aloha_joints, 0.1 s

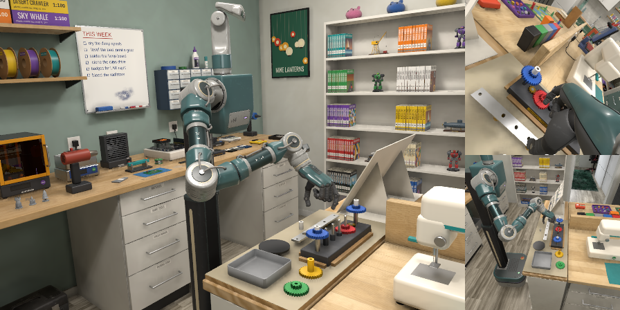R joints 32 35 -55 120 17 -85 55, 473 -51 116, -1 -1 -100, 99 10 -1, 47, tips 15 3 123, 15 87 122, 6 43 74, -10 40 66, -21 39 59. Torso joints 838. Base. Camera 990 -1192 550, -59 78 -20, 80 60 -5
[0.555, 0.614, -0.957, 2.100, 0.294, -1.489, 0.966, 0.49, 0.015, 0.003, 0.123, 0.015, 0.087, 0.122, 0.006, 0.043, 0.074, -0.010, 0.040, 0.066, -0.021, 0.039, 0.059, 0.838, 0.000, 0.000, 0.000]

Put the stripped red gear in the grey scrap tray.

[0.705, 0.677, -0.937, 1.998, 0.611, -1.297, 0.625, 0.33, 0.015, 0.015, 0.108, 0.016, 0.076, 0.108, 0.006, 0.043, 0.075, -0.010, 0.040, 0.066, -0.021, 0.039, 0.059, 0.838, 0.000, 0.000, 0.000]
